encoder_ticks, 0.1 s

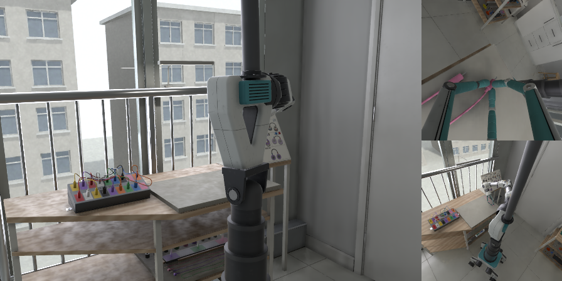R joints 80 68 -111 61 -71 105 68, 318 -501 51, -69 23 -69, -6 93 36, 8, tips 0 -11 199, 6 4 198, -11 7 199. Torso joints 344. Base. Camera -627 870 533, 65 -74 -18, -75 -66 -1
2960,2818,785,2746,1241,3245,2826,8,0,-11,199,6,4,198,-11,7,199,344,0,0,2048

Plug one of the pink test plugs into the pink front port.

2997,2768,774,2831,1196,3258,2842,0,0,-7,198,6,4,198,-6,2,198,344,0,0,2048
